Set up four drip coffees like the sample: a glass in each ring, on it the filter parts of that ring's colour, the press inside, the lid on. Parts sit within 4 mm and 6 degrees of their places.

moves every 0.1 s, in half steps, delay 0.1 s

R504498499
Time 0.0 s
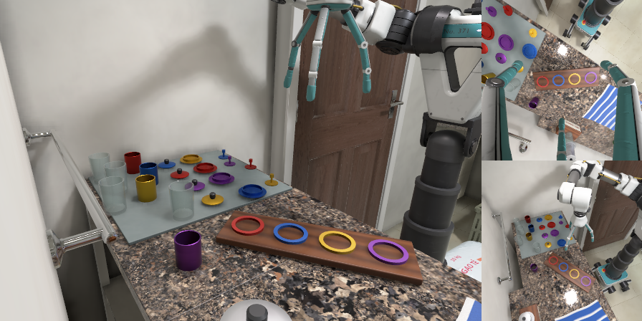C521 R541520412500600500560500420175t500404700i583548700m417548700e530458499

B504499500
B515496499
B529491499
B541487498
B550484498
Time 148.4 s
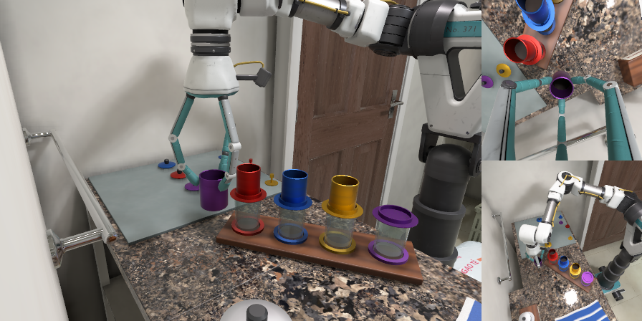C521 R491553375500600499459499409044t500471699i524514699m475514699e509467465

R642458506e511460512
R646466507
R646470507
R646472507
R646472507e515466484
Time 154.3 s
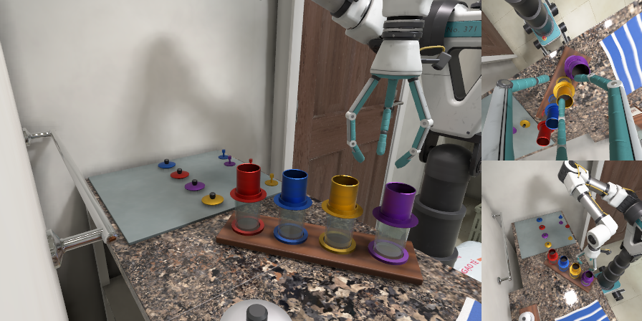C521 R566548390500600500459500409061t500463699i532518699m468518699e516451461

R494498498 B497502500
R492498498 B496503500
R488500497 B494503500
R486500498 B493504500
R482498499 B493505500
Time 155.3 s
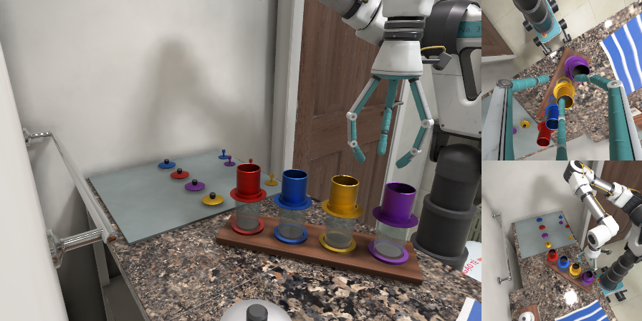C521 R567548390500600500459500409061t500463699i532518699m468518699e522453466

R468498497 B488508500
R465498498 B488508500
R463498498 B487508500
R462498495 B486508500
R461498497 B486509500
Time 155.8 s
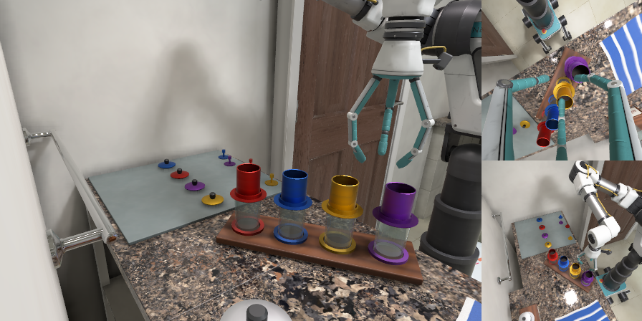C521 R567548390500600500459500409061t500463699i532518699m468518699e529455470

R459498497e496506520 B486509500
R458498494 B486509500
R460498495 B486509500
R459498497 B486509500
R459498497 B485509500
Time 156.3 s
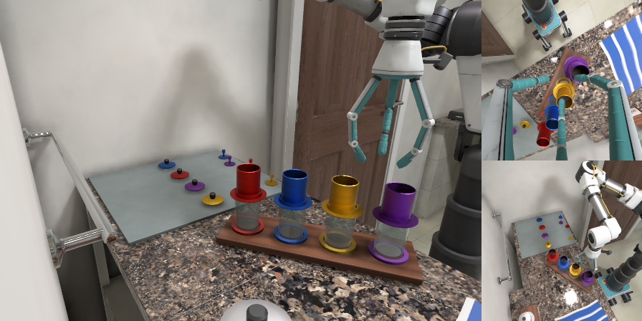C521 R567548389500600500459500409061t500463699i532518699m468518699e537456473

R459498497 B485509500
R459498497 B486508500
R461498497 B487508500
R459498497 B487508500
R463498498 B487508500
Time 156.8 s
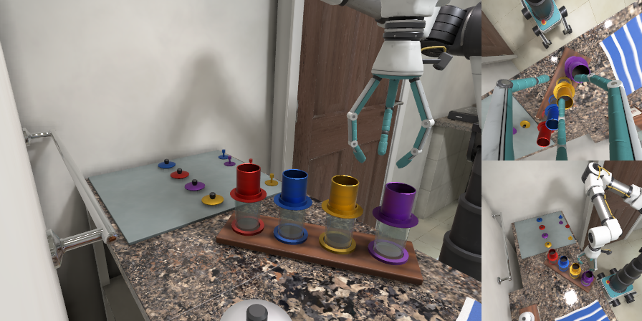C521 R567548390500600500459500409061t500463699i532518699m468518699e545458477

R466498496 B488508500
R468498497 B489507500
R468498495e500502508 B489507500
R472498496 B490506501
R476496497 B491506500
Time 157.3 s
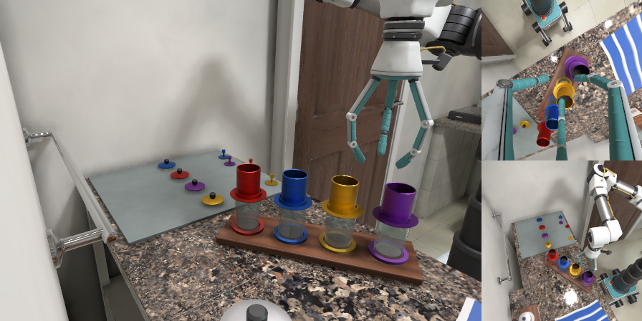C521 R566549390500600500459500409061t500463699i532518699m468518699e552460478

R478498498 B492505500
R478500498 B493505500
R482498499 B494504500
R486498498 B495503500
R490498499 B495502500
